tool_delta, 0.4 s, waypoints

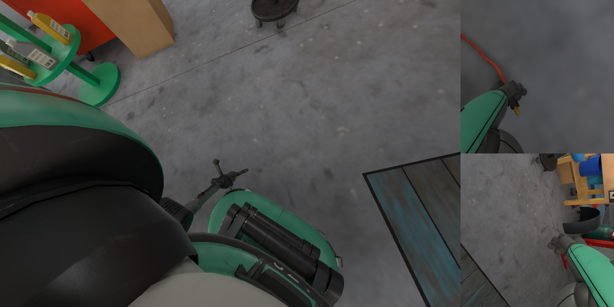R 469 -19 -48, 59 80 -11, -23 30 93, 96, tips 15 -36 106, 21 130 107, 4 130 108, -13 131 104, -30 124 85. L -187 875 143, 67 65 35, 68 -73 5, 96, tips 15 36 106, 21 -130 107, 7 -130 108, -16 -130 105, -31 -125 83. Base. Head 35 50. Camera 980, -26 92 27, 96 28 0

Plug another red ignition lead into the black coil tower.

R499500500500500500500t501499500i500500501m500500500r500500500l499502498 L502509495499500500500t500500500i501500500m477503497r524505499l499501500 B500500500 E499500
